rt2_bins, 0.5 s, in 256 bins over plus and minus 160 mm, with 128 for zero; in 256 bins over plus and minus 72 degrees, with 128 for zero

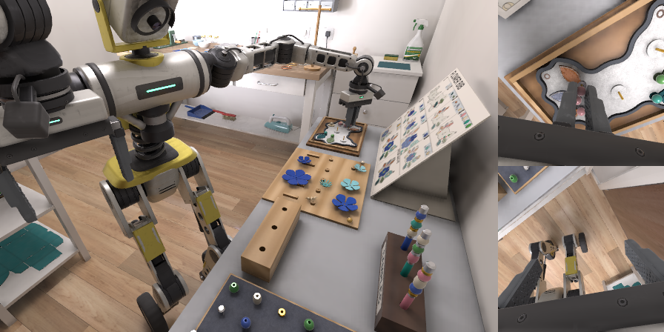R 352 -247 238, 0 0 -100, 0 -100 0, 110. L 302 645 44, 0 0 -100, -38 -92 0, 12. Base. Camera 705 -268 457, -61 57 -56, 68 73 0

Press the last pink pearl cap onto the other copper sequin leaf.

0 128 128 128 128 128 128 0 127 127 124 128 128 128 254 128 128 128
